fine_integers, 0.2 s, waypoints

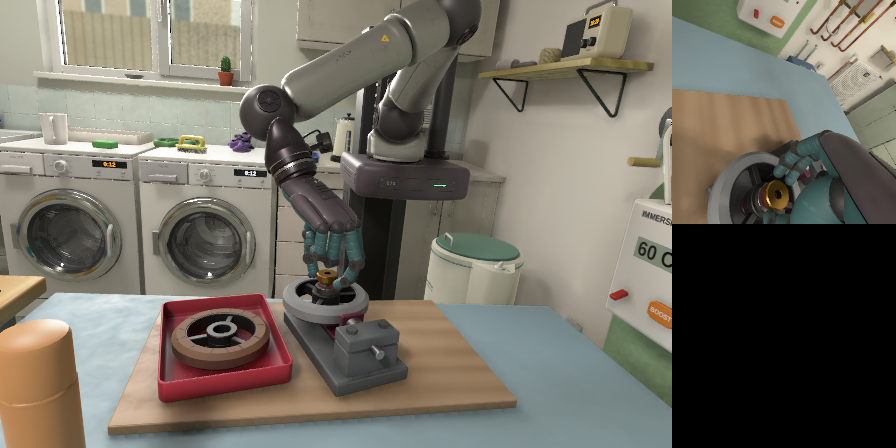R 540 -227 100, 1 -1 -100, 69 72 -1, 33, tips 15 22 125, 24 71 125, 6 71 125, -10 40 65, -21 39 58. Camera 1079 -318 330, -95 17 -28, 16 99 7
54010,-22714,9989,11732,29026,-184,3322,1508,2248,12470,2406,7053,12515,608,7087,12515,-1000,4025,6493,-2140,3899,5849

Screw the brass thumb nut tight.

53750,-22686,9919,2060,31290,-41,3317,1489,2290,12467,2403,7042,12512,608,7066,12510,-1004,4023,6550,-2078,3950,5846
